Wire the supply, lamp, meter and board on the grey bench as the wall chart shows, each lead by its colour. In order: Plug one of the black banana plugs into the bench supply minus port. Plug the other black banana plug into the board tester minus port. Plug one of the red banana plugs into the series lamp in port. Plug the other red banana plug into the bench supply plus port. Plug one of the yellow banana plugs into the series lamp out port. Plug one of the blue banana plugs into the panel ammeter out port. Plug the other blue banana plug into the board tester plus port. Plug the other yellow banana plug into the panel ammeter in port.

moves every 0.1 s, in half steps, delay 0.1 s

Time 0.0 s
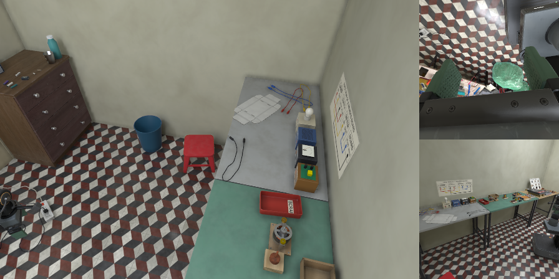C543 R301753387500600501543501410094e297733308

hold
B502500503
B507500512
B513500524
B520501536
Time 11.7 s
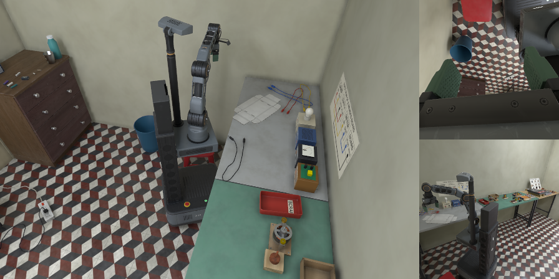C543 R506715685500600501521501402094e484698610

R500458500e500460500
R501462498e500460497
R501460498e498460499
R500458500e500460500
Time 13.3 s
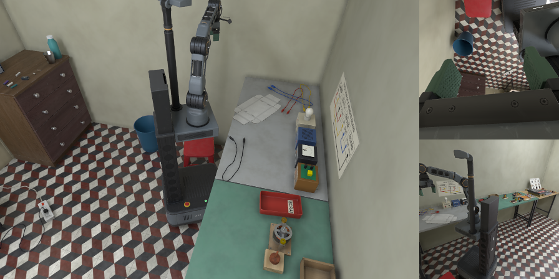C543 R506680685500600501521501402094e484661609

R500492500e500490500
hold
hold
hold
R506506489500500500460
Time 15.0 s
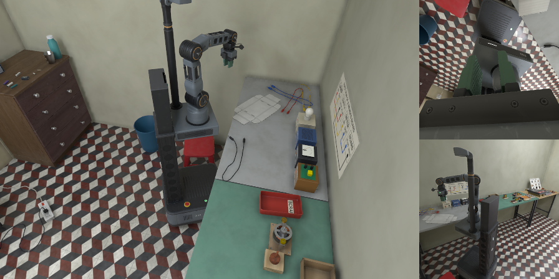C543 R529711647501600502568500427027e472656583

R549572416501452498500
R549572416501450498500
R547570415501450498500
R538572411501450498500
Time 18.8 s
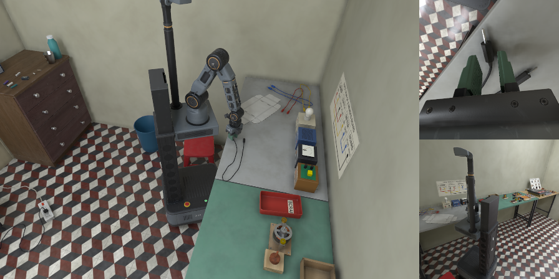C543 R535790559496600505579500561026e508663573

R501510498
R500512500
R500512500
R500510500
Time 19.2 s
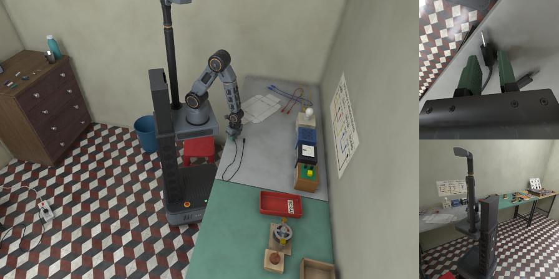C543 R535793559496600505579500561026e510664571

R500510500
R500512500
R500512500
R500510500
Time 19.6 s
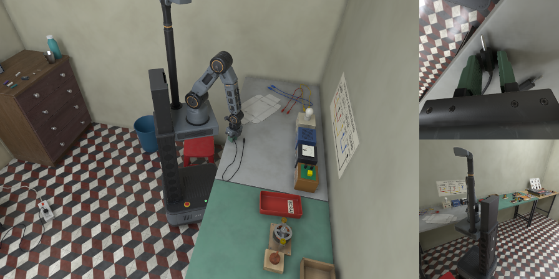C543 R535795559496600505579500561026e513666570

R500500500
hold
hold
hold
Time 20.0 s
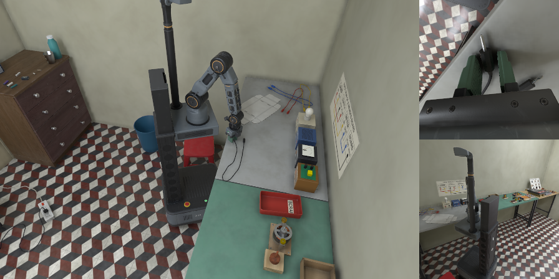C543 R535796559496600505579500561026e513666570

hold
hold
R500500500500498500474
hold
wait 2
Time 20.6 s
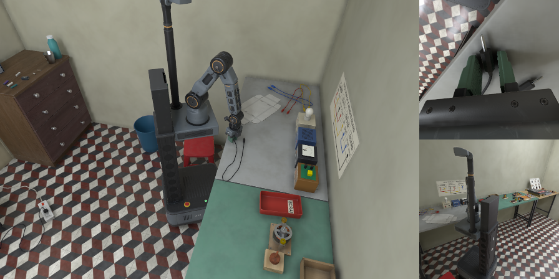C543 R535796559496600505579500562026e513666570

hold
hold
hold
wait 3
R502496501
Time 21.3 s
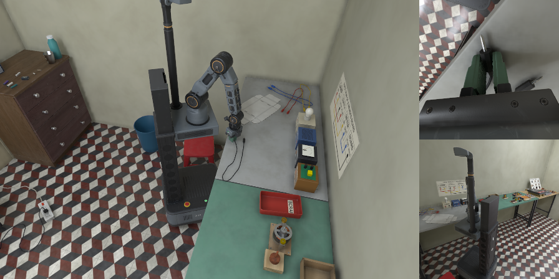C543 R535796559496600505579500562014e513666570

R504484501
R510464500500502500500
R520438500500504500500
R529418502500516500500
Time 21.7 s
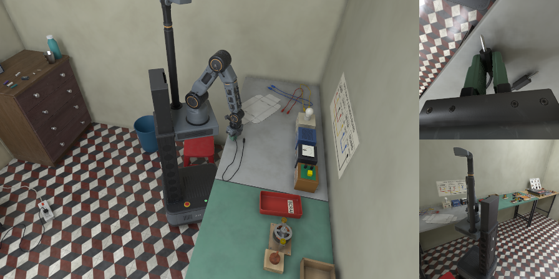C543 R536792559496600505579500561014e510664572

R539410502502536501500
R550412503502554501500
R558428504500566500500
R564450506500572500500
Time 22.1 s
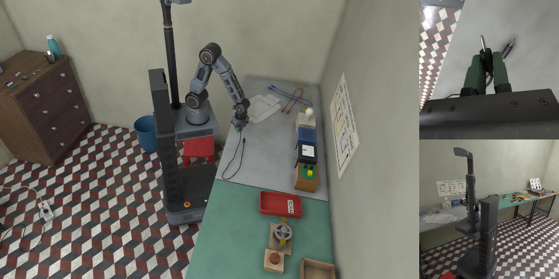C543 R544773560497600506592500540014e497658580

R572468505500574500500
R578484504500572500500
R581498506500572500500
R581508506500572500500
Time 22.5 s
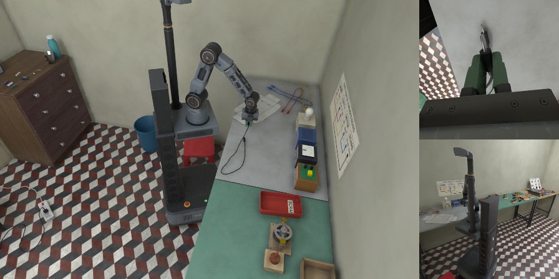C543 R560764561501600507599500486014e500659581

R579512505500572500500
R578514504498572499500
R579516505498572499500
R579518505498572499500
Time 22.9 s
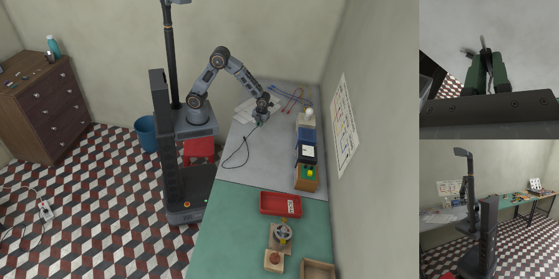C543 R577767562504600505577500436014e513664579

R578520504500572500500
R575522504501572498500
R575524504498574499500
R578528504498572499500
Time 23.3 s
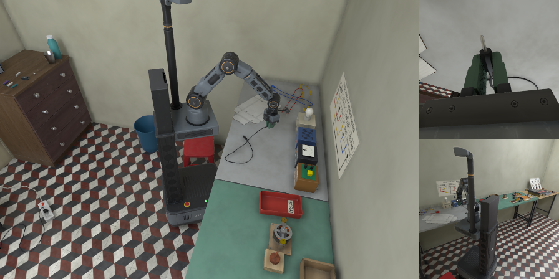C543 R595771563506600503532501405014e525672578

R586534503498568499500
R586542500500556500500
R576548496501534498500
R562548492500518497500
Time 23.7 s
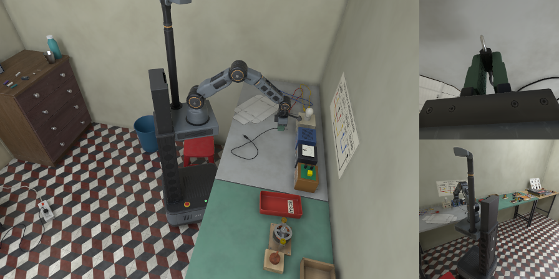C543 R613778564506600499483500401014e539685578

R540536493
R524522495
R510508497
hold
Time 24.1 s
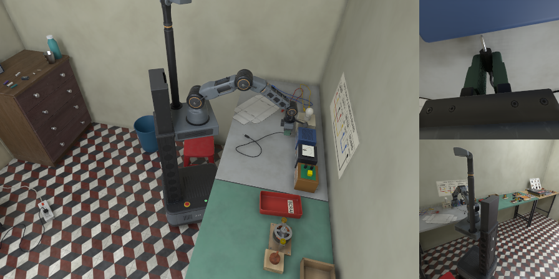C543 R623786563507600498475500403014e546697577

R498500499
hold
hold
hold
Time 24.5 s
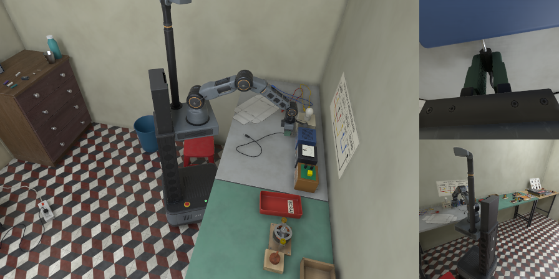C543 R623787563507600498475500403014e546697577

R502500497
R506500495
R508500493500502503500
R508500493
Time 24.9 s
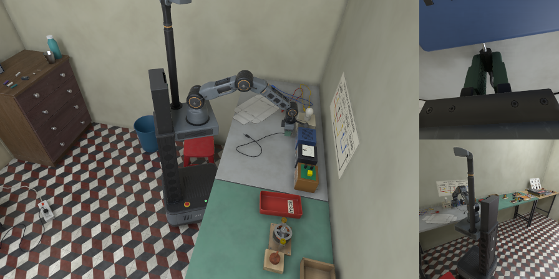C543 R624787562507600498475500403014e547698577

R509500494
R511500496
R512500497
R512500497
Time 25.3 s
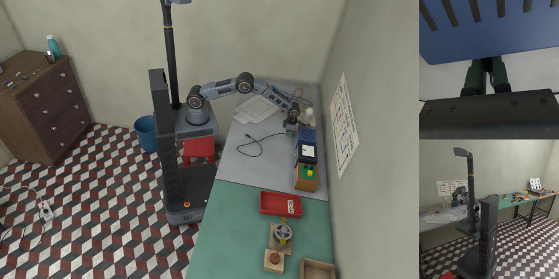C543 R626787561506600498474500403014e548701576

R510500497
R515500497500500497500
R503502500500500500500
R503500500500500497500
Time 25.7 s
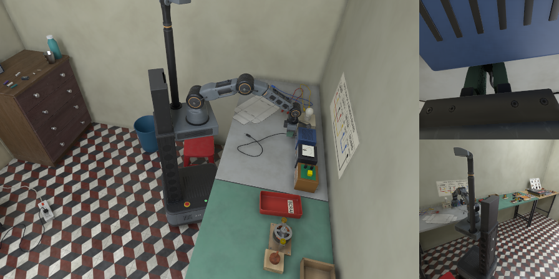C543 R626787561505600499474500403014e549703576

hold
hold
R503500500500500500500
hold
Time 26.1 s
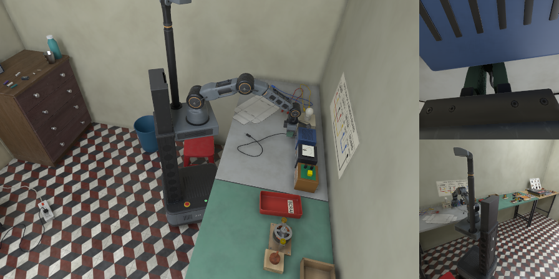C543 R626787561505600499474500403014e548702576

hold
R500500500500500497500
R494500501
R493498500
R497494500498500499500
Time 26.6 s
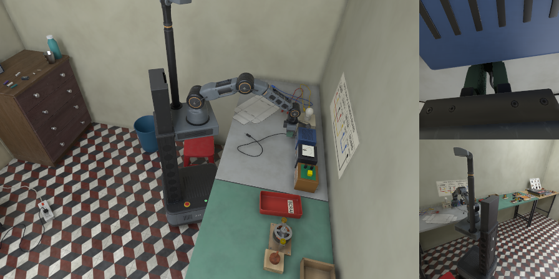C543 R626787561506600498474500403014e548701576

R503494500
R507498500
R510500497
R511500496501500498500
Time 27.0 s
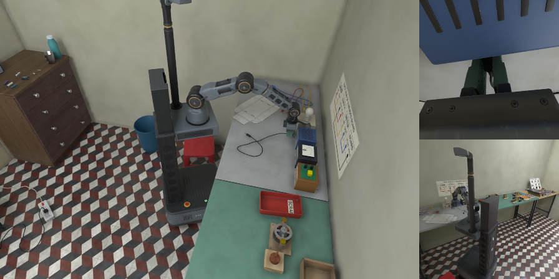C543 R626786561507600498474500403014e548700576

R511500496
R508500496
hold
hold
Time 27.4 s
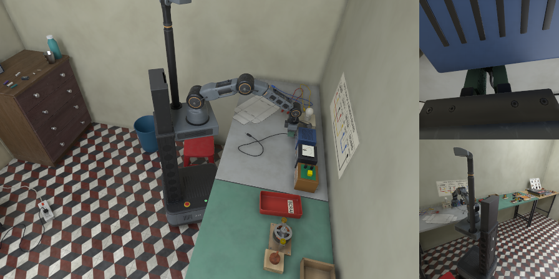C543 R628786560507600498475500403014e549702576

hold
R510498497
R515498497500500497500
R519498495498500496500
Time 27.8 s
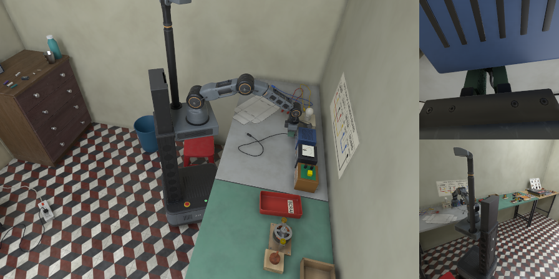C543 R628786560507600498475500403014e549703576

R518498493498500496500
R519496495499500494500
R523496493
R526496492498502493500
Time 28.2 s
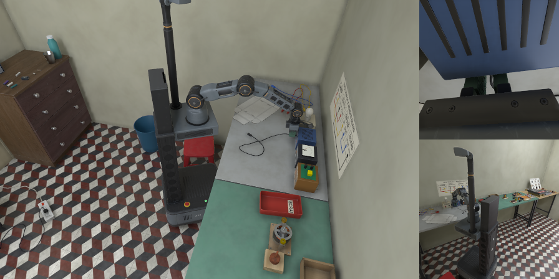C543 R630786560508600498475500403014e550705576

R526496492
R526494492
R526496492497500490500
hold
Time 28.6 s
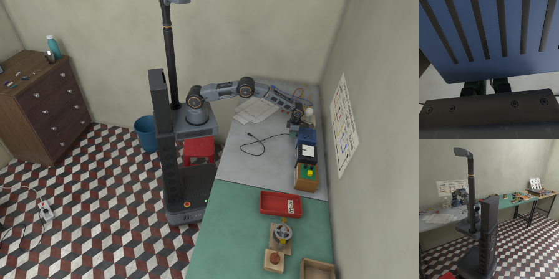C543 R631786559507600498474500403014e551708575

hold
R511498496499500494500
R498498499500500497500
R496500499
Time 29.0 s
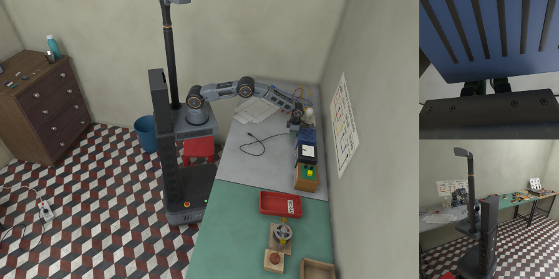C543 R631786559508600498475500403014e550706575

hold
hold
R500500500
hold
